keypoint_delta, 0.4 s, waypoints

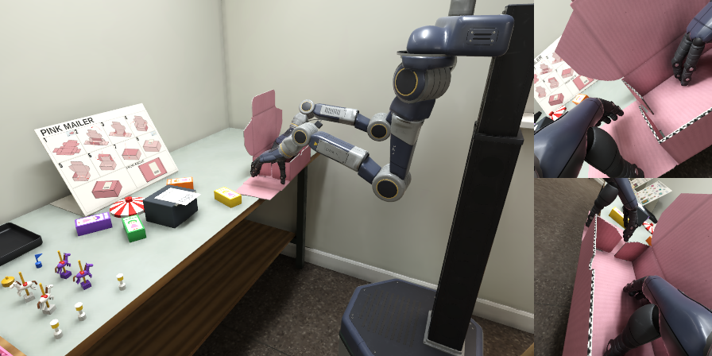R 71 530 1361, -5 100 -2, -81 -5 -59, 96, tips 15 -16 120, 21 105 125, 4 105 125, -13 105 122, -28 104 103. L 2 509 1162, -11 98 14, 87 16 -46, 91, tips 15 6 124, 21 -100 125, 4 -100 125, -13 -100 122, -27 -98 106. Base. Camera 1324, -1 41 91, 100 2 0

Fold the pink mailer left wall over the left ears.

R500519499510493503520507507t495502501i500500500m501481503r500500500l500499500 L541511419442512512467457542t500504499i500496500m500495500r500496500l499495497 B500500500
